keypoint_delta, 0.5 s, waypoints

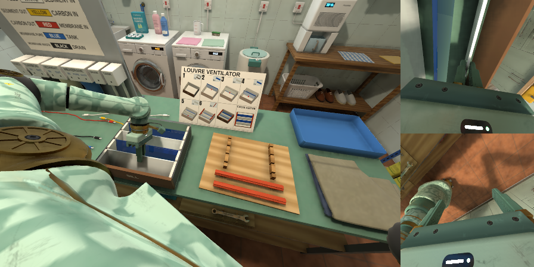R 528 423 -225, 0 100 0, 80 0 -60, 110. L -250 519 315, -10 86 -49, -17 -50 -85, 9. Base. Head 37 49. Camera 586, 0 75 66, 100 0 0

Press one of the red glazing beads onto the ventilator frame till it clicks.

R500500500 L550450520499496493501504507 B500500500
